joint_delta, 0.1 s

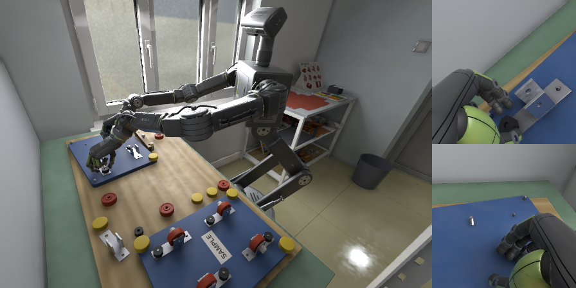R joints 64 2 -49 38 50 -44 33, 708 8 49, 2 49 -87, 100 -1 2, 27, tips 15 26 125, 21 67 125, 4 68 125, -12 67 121, -28 70 109. L joints 82 28 -98 66 44 -63 81, 677 224 53, 10 4 -99, -90 -43 -11, 28, tips 19 -25 125, 24 -69 125, 6 -68 125, -10 -40 66, -22 -39 60. Torso joints 341. Base. Camera 363 882 565, -16 -84 -52, -99 14 8

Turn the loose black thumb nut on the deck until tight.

R497490507465524510467499t500500500i500499500m500499500r496525504l500500500 L497519505494506515478502t496502500i500501500m500500500r500500500l500500500 B500500500
